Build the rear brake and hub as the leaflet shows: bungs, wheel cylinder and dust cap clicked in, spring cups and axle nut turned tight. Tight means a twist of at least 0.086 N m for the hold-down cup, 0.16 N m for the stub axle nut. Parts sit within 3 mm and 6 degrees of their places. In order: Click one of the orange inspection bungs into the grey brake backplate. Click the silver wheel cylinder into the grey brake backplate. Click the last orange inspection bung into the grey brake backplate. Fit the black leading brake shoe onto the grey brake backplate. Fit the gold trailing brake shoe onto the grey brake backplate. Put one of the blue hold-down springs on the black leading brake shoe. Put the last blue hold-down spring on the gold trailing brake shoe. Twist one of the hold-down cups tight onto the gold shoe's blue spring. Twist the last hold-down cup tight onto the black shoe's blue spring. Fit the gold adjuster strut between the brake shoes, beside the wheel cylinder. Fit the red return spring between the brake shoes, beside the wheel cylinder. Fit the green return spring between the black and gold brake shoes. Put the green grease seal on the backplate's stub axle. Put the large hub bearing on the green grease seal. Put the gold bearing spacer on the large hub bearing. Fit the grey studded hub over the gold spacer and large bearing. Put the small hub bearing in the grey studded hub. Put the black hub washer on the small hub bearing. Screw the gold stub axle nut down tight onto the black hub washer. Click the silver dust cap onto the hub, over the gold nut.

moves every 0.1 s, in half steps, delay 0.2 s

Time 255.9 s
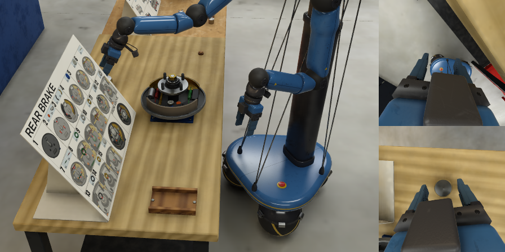C539 R405779684451587491483500598074e506733723 L552806618482598489449500586065e627775662

hold
hold
hold
R498522500
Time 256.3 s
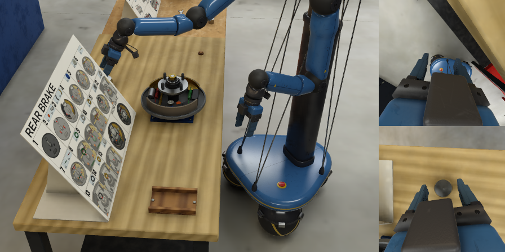C539 R405779683451587491483500598074e506736723 L552807617482598489449500586065e627777662

R497542497
R496548499
R500544500
R502534500
